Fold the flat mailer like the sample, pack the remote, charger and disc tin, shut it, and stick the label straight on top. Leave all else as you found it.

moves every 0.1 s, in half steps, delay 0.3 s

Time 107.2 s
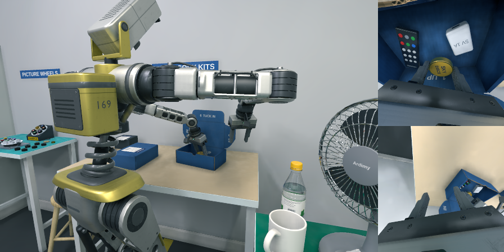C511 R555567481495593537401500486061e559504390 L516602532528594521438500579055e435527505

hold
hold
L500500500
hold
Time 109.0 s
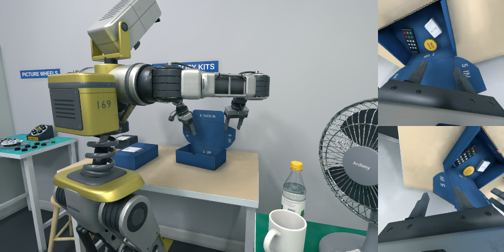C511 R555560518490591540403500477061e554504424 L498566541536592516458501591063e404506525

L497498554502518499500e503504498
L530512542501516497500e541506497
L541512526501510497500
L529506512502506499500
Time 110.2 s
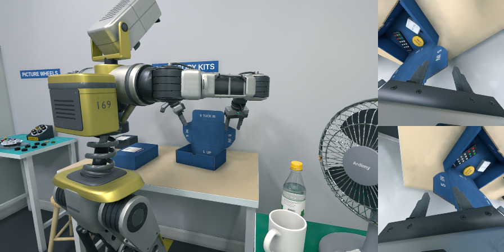C511 R555561518491591540403500477045e554505425 L493561556542590509477501597045e403507525

R473500484500540500492 L498498468500462500492
R470500491500538500500e502482499 L503500469499462498500
R465500497501536502489 L512498468499462498489
R469502501501538502500 L513502472499462498500e528488496
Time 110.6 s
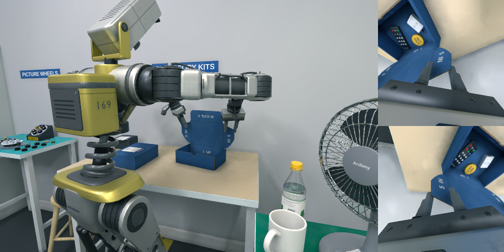C511 R552563515501591541400501500033e556504420 L491563553538591519456500590033e401505525

R473504503501540502492 L515504476500462500492
R473504506500538500500 L516504477500462500500
R472506509500538500500 L520504480499462498500
R477504513500534500500 L522504486499466498500
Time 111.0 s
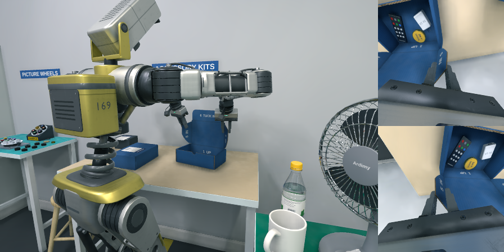C511 R546562514512591540404501527014e555501423 L493562547532590528433500574014e405503525

R482502512498528501486 L518504488498472501486
R492498506497516502500 L508498494497482502500
R499494498496506505500 L499494498495492503500
R501494497497502502500 L496494501495498503500
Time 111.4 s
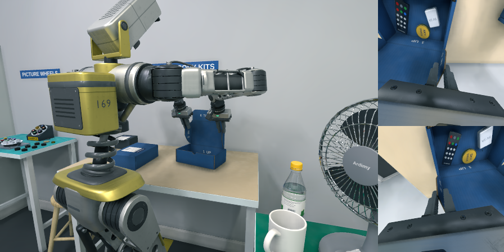C511 R541563516522591536414501551002e552501430 L496563543524590536416501554002e413503523

R503496498
R504498499500500500500
R504500499
hold
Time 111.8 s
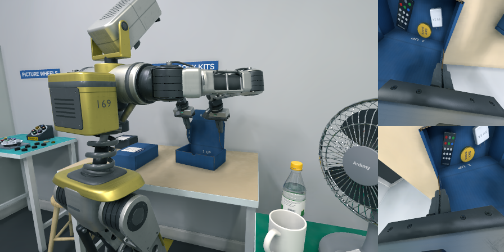C511 R540562516522592532417500556002e552500431 L497562542520592534413500549001e414503522

R501500497502502499500 L497500499502500499500
R496504491509504492500 L491504494508500494500
R491510482517504486500 L486510486519500490500
R488514474526502481500 L481516479526500485500
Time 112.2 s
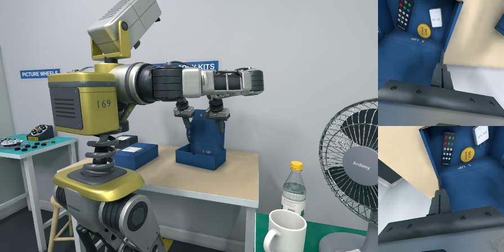C511 R540562516522592533417500555002e552500430 L497562542520592534413500550001e414503522

R486518471529502479500 L481518474529498483500e476508507
R487516477526502481500 L483518478528498484500e488508503
R491514482521502484500 L486516483521498488500
R493514486517502486500 L488514486518498491500
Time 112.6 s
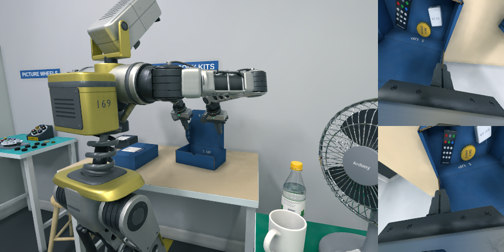C511 R538564512531584545417500556002e554503424 L494564539529583547414501551001e408504524

R493512486516502487500 L488514486519498492500
R495514484516502487500 L490516488519498492500
R496516486514502486500 L490518488518498491500
R495516489515502486500 L491518489518498491500
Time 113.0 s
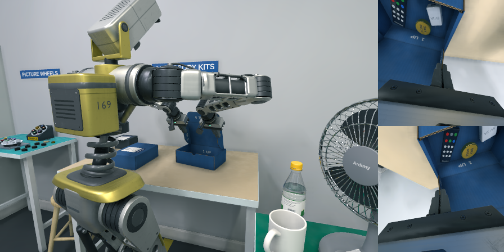C511 R536567508539572558418499557002e555508421 L492567535536571560414501550001e406507524

R494518487516502485500 L490520488519498492500
R495524484521502481500e492532503 L488526486524498489500
R493528483526502478514e489540505 L486532483531498485500
R493528483529498479500 L486532486531502485500
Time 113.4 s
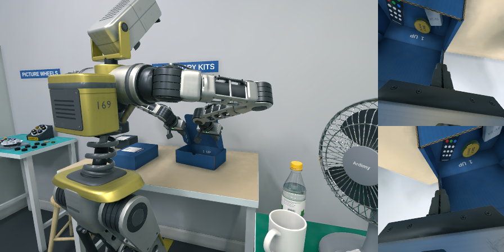C511 R534570506545560566417499556002e555514419 L490570533542559569414501551001e407513524

R496528486526492481500 L488530489526508485500e505534489
R499524496521492484500 L493518493516508492500
R504524502516496487500
R504524507515498490500
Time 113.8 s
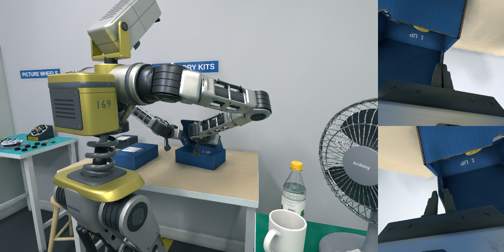C511 R533576502550539577416499555016e553522417 L488576530549539578415501552001e408521521

R504522507516498492500
R502512503510498493500
R500504500
hold
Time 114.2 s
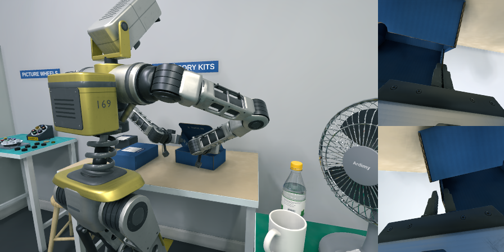C511 R533581503550524583415500552016e551529418 L487577530551533579416500555001e408521521

R500500500498500501484
hold
hold
hold
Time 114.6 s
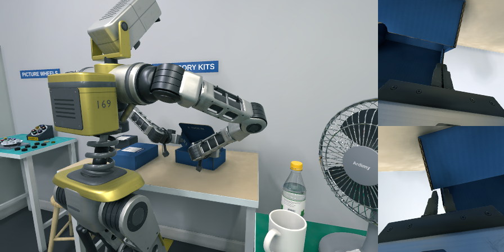C511 R534582503550521584414501551016e551529418 L487577529551534579416500555001e408521521

L498502501499498498521
hold
L500500500499500498500
hold
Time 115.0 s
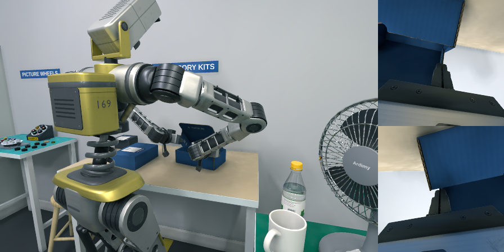C511 R533582503550521584414501551002e551529418 L487577529551534579416500555001e408521521

R500500500 L498496497500500500508
L480488477
L462478460500502500500
L454470470499510510500e468470516
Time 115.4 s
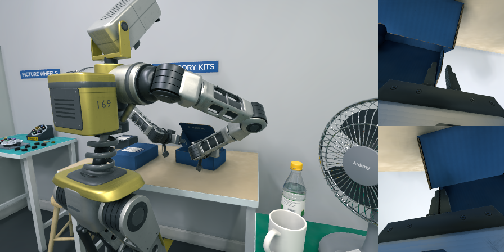C511 R534582503550522584414501551002e551529418 L487578529551534579416500554030e408522521

L455466494500518522500e455444522
L461460509500522526500e446424524
L464454514500524529503
L472450519500526529500
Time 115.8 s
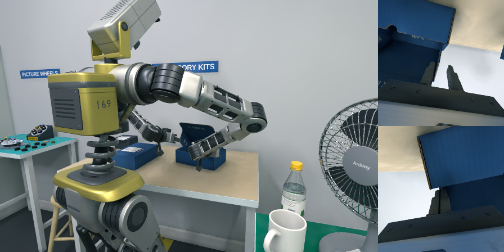C511 R533582503550522584414501551002e551529418 L479573523553537576419496558030e401516524

L482448524500526529505
L493448529500524529500
L503446529500524529505
L511448531500526529500e470426487
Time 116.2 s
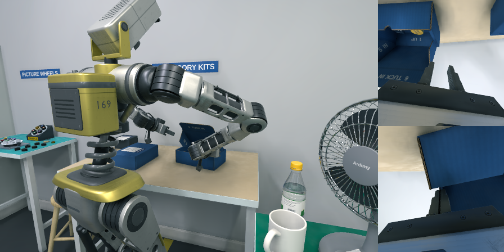C511 R534582503550522584414501551002e551529418 L472563527558548566433481572038e388498526

L520450530498526530506e481440486
L531454525498526530500e509444485
L542460516500526529506e536436481
L551468505500526529500
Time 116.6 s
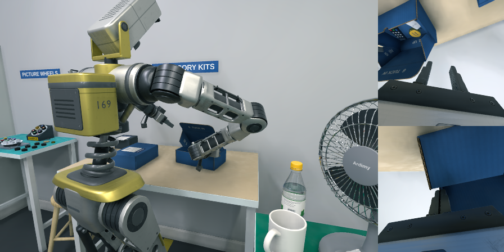C511 R534582503550522584414501551002e551529418 L473552533557561555453469583049e382483524

L556478494500524529506e564454481
L558488486500524529500e570470483
L557494481500526529505
L558498479500526529500
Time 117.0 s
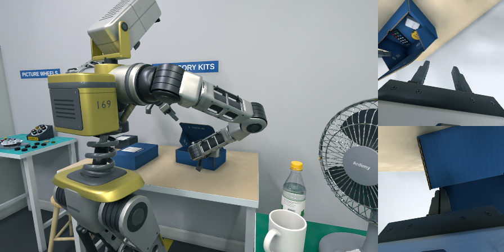C511 R534582503550522584414501551002e551529418 L483544536553573544477462590061e392470520

L557500474500526529500
L555506471500526529500
L555506471500526529500
L555508471500526529500
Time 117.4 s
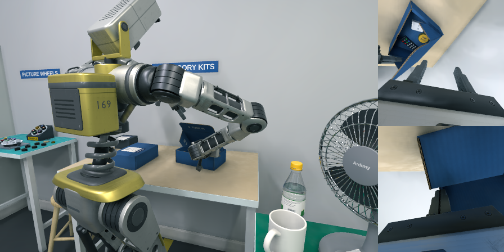C511 R534582503550522584414501551002e551529418 L495542532544583535502460592066e407468516

L554510469500526529500
L551512469500526529500
L551510469500524529500
L545508473501520523500e571528458
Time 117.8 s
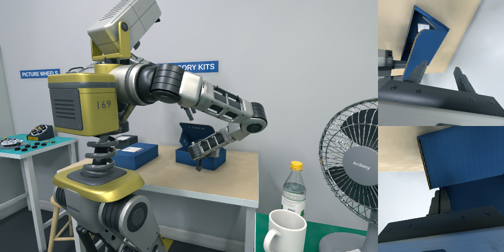C511 R534582503550522584414501551002e551529418 L507544525531591528528464589066e423473512

L535508480502516518500e554522462
L518504491501510509500e529512479
hold
L499500503500500500500
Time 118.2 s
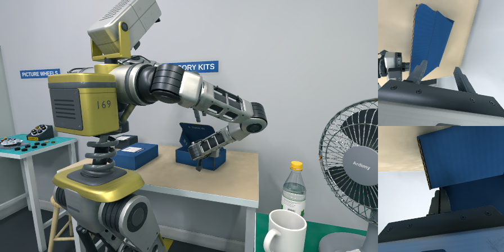C511 R534582503550522584414501551002e551529418 L517546519517596523548471583066e438479504

hold
hold
L490512485498500501500
L482526473497500502500
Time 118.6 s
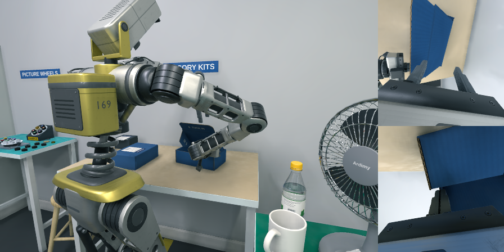C511 R533582503550522584414501551002e551529418 L518546519515596523551472581066e439480503

L481536472497500502500
L485540477497500502500
L488548482495502503500
L493556490
